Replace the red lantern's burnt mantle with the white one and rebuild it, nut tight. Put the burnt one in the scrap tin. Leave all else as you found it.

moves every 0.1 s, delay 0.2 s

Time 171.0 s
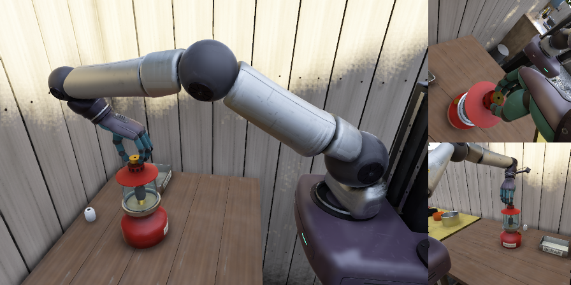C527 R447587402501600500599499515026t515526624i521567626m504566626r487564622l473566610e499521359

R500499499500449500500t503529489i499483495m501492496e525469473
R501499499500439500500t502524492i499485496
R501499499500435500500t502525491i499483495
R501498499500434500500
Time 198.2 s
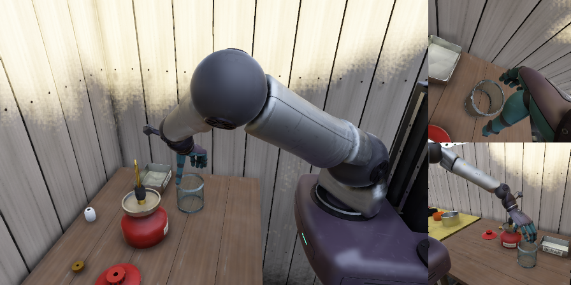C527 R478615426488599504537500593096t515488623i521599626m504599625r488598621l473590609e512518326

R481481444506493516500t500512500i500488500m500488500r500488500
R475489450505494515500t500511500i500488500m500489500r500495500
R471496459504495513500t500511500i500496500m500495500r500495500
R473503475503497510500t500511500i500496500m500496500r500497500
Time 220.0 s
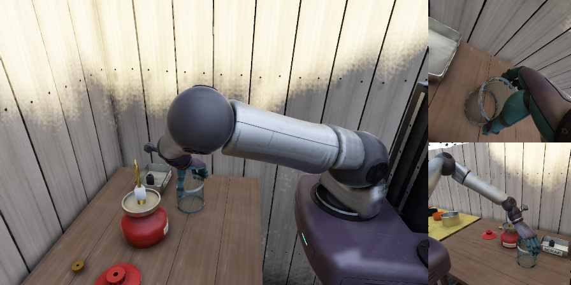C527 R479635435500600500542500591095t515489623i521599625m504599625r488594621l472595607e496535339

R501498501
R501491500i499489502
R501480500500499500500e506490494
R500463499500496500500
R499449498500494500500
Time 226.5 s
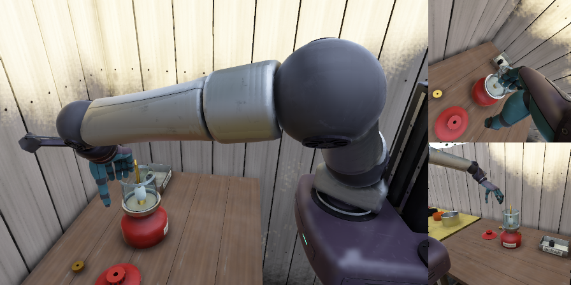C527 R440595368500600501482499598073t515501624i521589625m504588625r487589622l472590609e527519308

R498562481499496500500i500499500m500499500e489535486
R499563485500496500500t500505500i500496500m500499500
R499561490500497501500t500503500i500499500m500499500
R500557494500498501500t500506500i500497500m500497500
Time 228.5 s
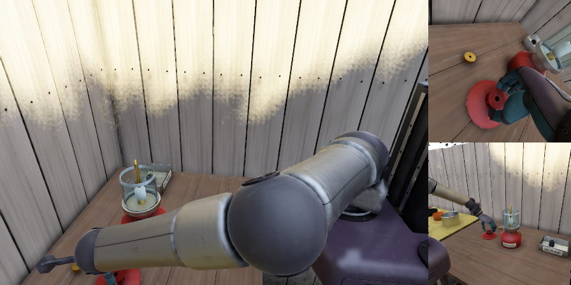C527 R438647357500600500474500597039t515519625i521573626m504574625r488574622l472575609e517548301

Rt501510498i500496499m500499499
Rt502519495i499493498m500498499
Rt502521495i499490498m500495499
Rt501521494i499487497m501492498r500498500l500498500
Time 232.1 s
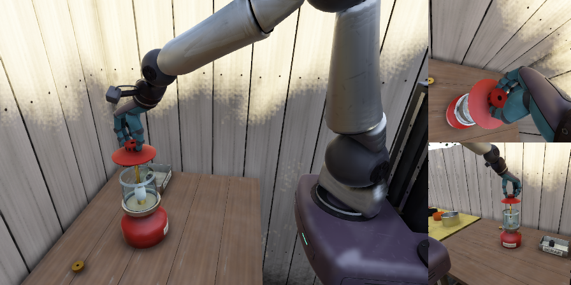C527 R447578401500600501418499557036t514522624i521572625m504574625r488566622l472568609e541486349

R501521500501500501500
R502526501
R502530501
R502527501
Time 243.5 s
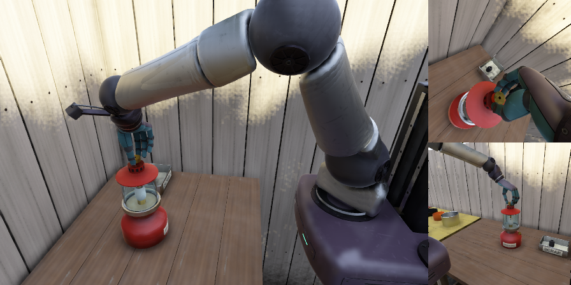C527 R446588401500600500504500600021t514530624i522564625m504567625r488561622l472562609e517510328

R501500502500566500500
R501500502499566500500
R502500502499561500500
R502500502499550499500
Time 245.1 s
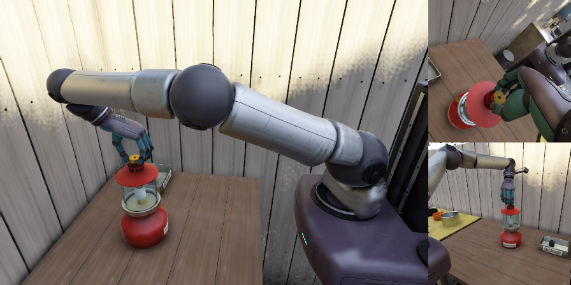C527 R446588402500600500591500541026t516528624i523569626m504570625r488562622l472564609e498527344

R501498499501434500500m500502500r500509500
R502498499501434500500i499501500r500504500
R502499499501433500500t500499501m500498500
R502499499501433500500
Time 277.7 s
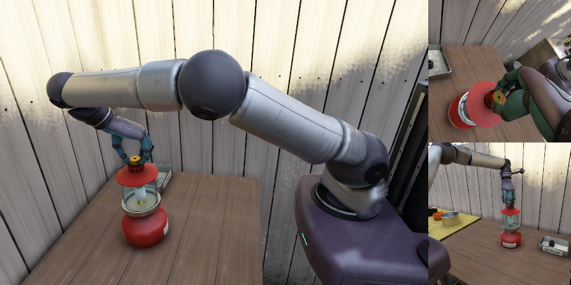C527 R446589402500600501594500534021t516530623i522566625m504567626r487562622l472563610e498525348

R502499500
R502500500500504500500t502523491i498485495m500491496
Rt501518494i498488496m500493497
Rt501521492i499486495m500492497
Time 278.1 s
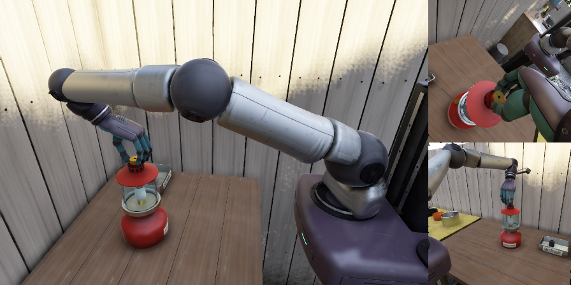C527 R446589402501600500599499514021t516530623i522566625m504567625r487562622l472563610e496527353

Rt502525491i499485495
R501499500499497501500t501514496i499491498m501496499
R501499500499493501500t500501500i499499500m500499500
R501499499500482500500t500498500i500502500m500502500r500502500l500502500
R500500499500464500500t500496500i500504500m500504500r500505500l500505500
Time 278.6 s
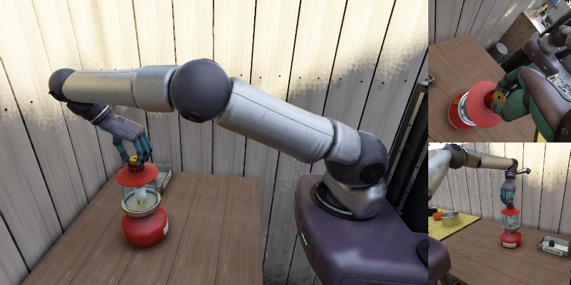C527 R446589402500600500599500516023t516529624i521567626m504567626r487562622l472563610e496527353

R500500498500448500500t499492500i500507500m500508500r500511500l500510500
R501499499500439500500i500506500m501507500r500510500l500510500
R501498499501436500500i500503500m500503500l500507500
R502498499501435500500m500499500
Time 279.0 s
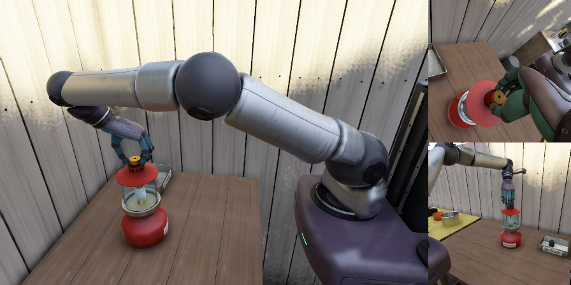C527 R446589401500600499583500555034t516523624i521573626m503573626r487570622l472571610e503520342

R502499499501435500500i500499500
R502499499501435500500t499500501
R502499499501435500500
R502499499500435501500
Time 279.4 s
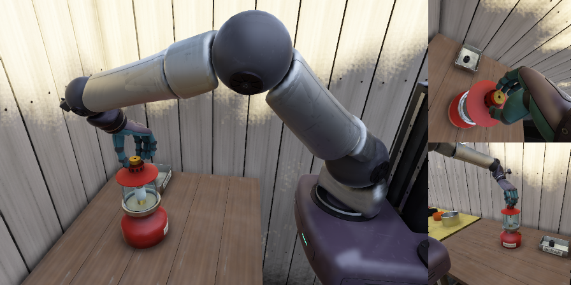C527 R446589401500600500522500598038t516520624i521574626m504573626r487574622l472576610e519505335

R503499499500437501500
R503499500500444501500
R503499500500450501500
R502499501500455501500
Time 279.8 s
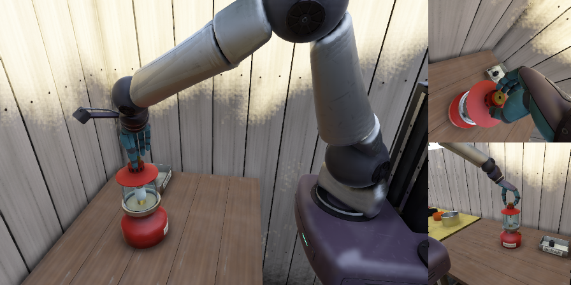C527 R447589400501600499442501581038t515520625i521574626m504573626r487574622l472576610e533491347

R502498501500459501500e521486556
R502497502500461502500e519492553
R502497502500463502500
R502497502500463501500e514500552
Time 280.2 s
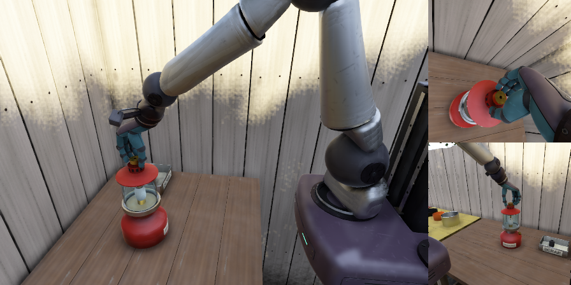C527 R447589400501600500409501542038t515520625i521574626m504573625r487574622l472576610e540485366

R502498502500462501500
R502498501500461501500e508507550
R502498502499455501500
R502497502499446501500
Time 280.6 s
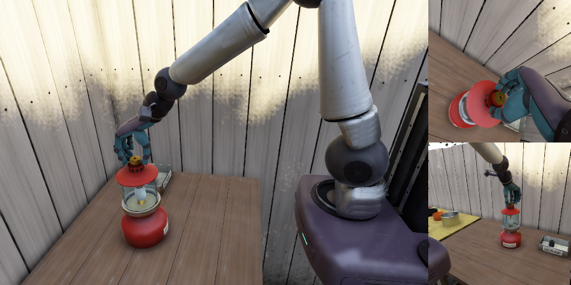C527 R448589400501600501400501504038t515520625i521574626m504573625r487574622l472576610e544486384

R501498503499439501500
R501498503499436501500
R502499503499436500500
R502499503499436500500
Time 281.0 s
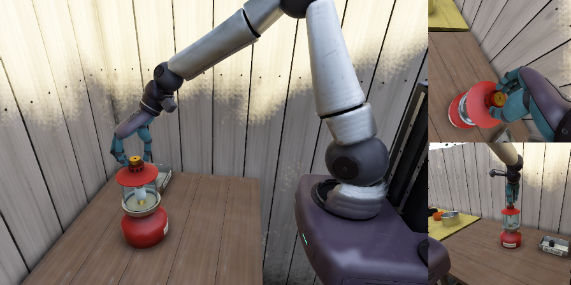C527 R447589401500600501424501436038t515520625i521574626m504573625r487574622l472576610e541494402

R503500503499444500500
R502500502499456499500t500504500i500497500m500497500r500497500l501499499
R502500501500471499500t500510500i500490500m500491500r500491500l500493500
R501500500500484499500t501512498i500494499m500497499r500493500
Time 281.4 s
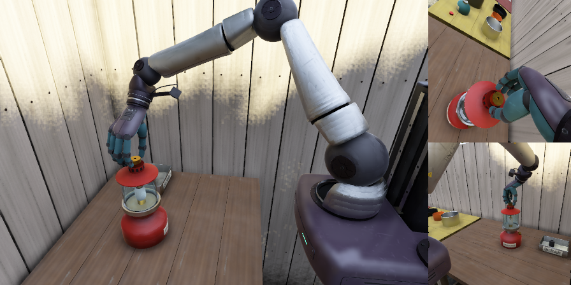C527 R448588401499600500481500402036t515521625i521573626m504573626r487573622l472575609e531507412

R502500500500491499500t500506500i500494500m500494500r500495500l500495500
R501500500500495500500t500506498i500495499m500497499r500494500l501493500
R501500499500505500500t501518494i499487497m501493498
R501500499500519500500t503531487i499482494m501491496
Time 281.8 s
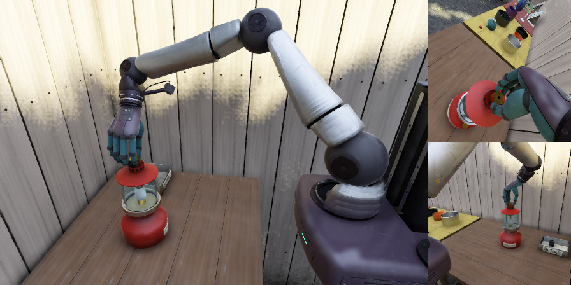C527 R448589402500600500497500400025t515528625i521568626m504567626r487566622l472568609e527510413

R502500499500537500500t503534485i499481493m501491496
R501500498500551500500t503533486i499480493m500490496l500499500e532465480
R501499497500560500500m500489496
R500499497500564500500
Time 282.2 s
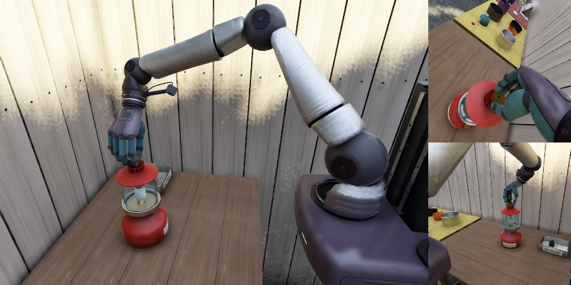C527 R448589401500600500471500404021t515530624i521566625m504567625r487561622l473563610e534503411

R500500498500565500500t504532486
R500500498501565501500
R500500498501559501500
R500500499501550501500
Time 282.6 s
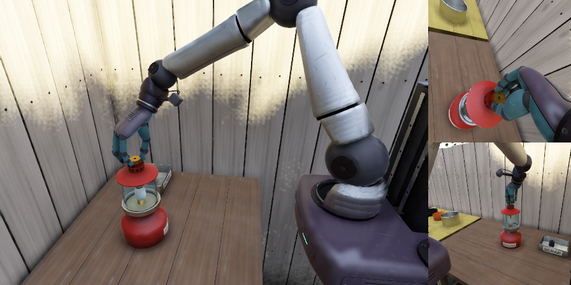C527 R448589401501600499408501460021t515530624i521566625m503567625r487561622l473563610e543490396

R499500500501543500500
R499500500500540500500e490493447
R499500500501538500500e488497447
R499500500501538500500e486501447
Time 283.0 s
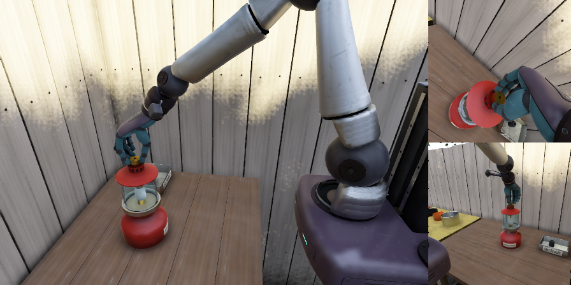C527 R448589400500600500400501510021t512530624i521565625m503568625r487561622l473562610e543485378

R500500501501537500500t510532487i499482494m501487496
R500500501501535500500e483508449
R500500501501532500500
R500499501501523499500
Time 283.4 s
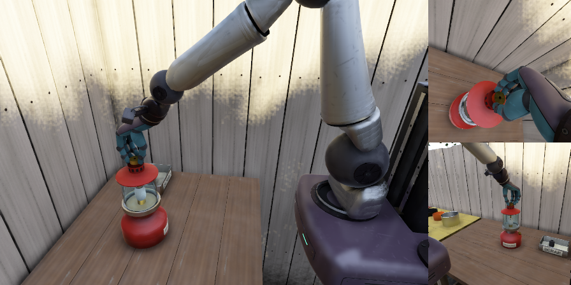C527 R447589400499600499415500552021t512530624i521565625m503568625r487561622l473562610e539486360

hold
R501500501501505499500
R501500501t509532486i498481493m501487495
hold
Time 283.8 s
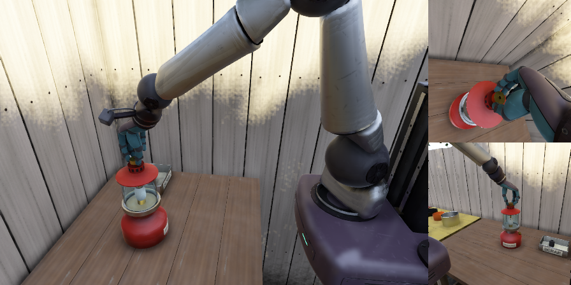C527 R447589400500600499430500572021t512531624i522565625m503568626r487561622l473562610e536488352

hold
R501500501500511500500
R501500501500521500500
R500500500500527500500
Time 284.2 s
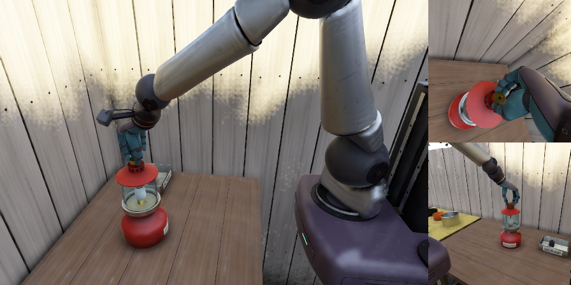C527 R447589400500600500431500572021t514530624i521565625m504567625r487561622l473562610e535489351

R501500500500526500500
R501499500500518500500
Rt509531486
hold
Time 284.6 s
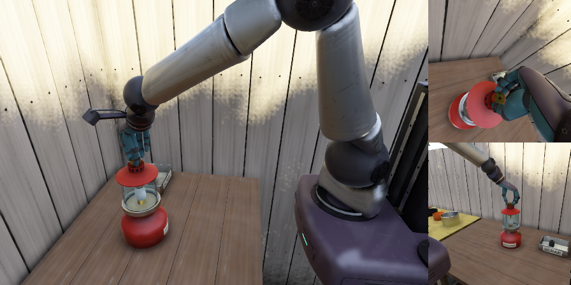C527 R446589400499600500455500589021t514531624i521565625m504568625r487561622l473562610e530494342

hold
hold
R501500501500511500500
R501500501500522500500
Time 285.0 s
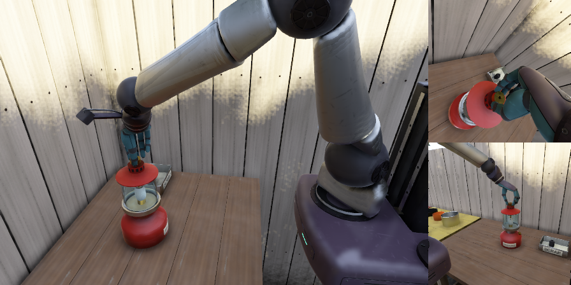C527 R446589400500600500459500591021t516531624i521566625m504568625r487561622l473562610e530494341

R501500501500528500500
R501500501500527500500t506531487
R502500501500518500500
hold
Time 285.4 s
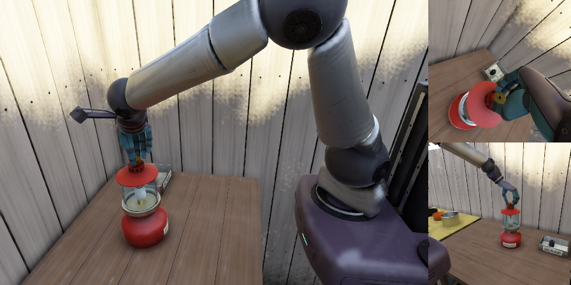C527 R446589400499600500481499598021t516531624i521565625m504568625r487561622l473562610e525499336

hold
hold
R502500500
hold
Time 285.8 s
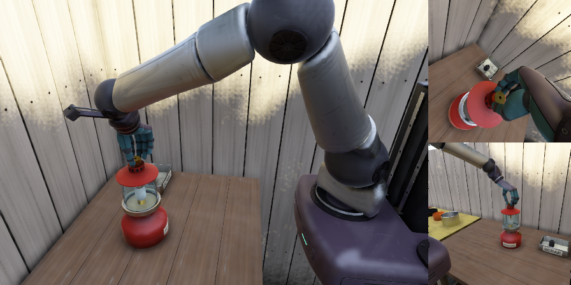C527 R446589401500600501492499600021t514531624i521565625m504568626r487561622l473562610e523501335

R502500500499504500500
R502500500499509500500
R501500501499513500500
R501500501500514499500
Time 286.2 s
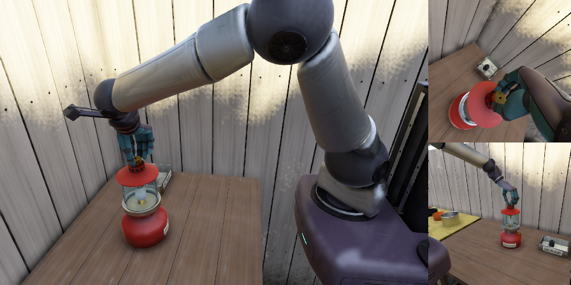C527 R446589401499600500496500600021t514531624i521565625m504569626r487561622l473562610e523502335

R502500500500511499500
R502500500500507500500t502526489m501484494
hold
Rt500524489
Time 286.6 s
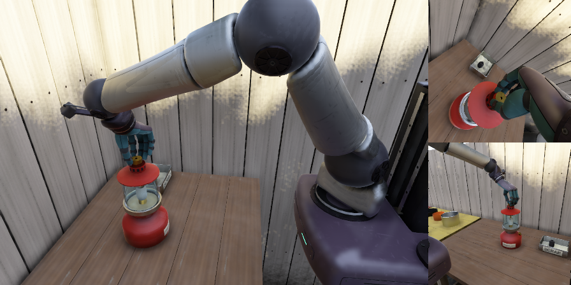C527 R446589401500600501510499600016t520535623i520563625m503569626r487561622l473562610e520505334

Rt497517491i500490496m501490497r501495498l500497500
Rt496515493i500490497m500492498
Rt496513494i500491497r500497499
Rt495503498i501498499m500497499r500504501l499504500
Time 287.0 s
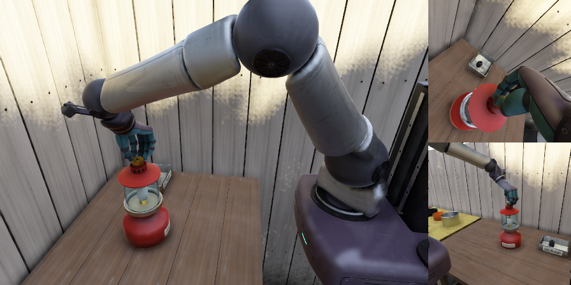C527 R446589401500600501511499599000t522548619i520556623m504563625r488558621l473560610e519505334

Rt494484503i501511501m501507500r500513501l500510501
Rt493470505i501519502m501513501r499518501l500515500
R501499499t493468505i500518502m500514500r500514500l501512500
Rt494473502i500511501m500508500r500508500l500510499
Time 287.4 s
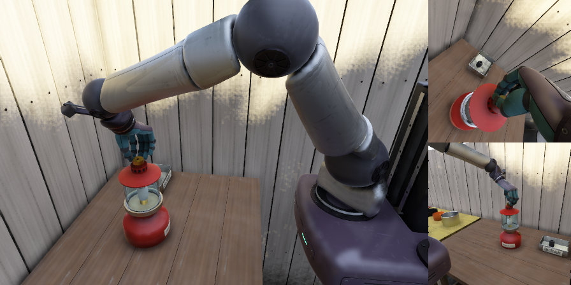C527 R446589401500600501511499599018t519536622i521567625m504571625r487570622l472569610e519505334

Rt498491501m500503500l500506499
Rt500499500
Rt501504500m500499500
hold
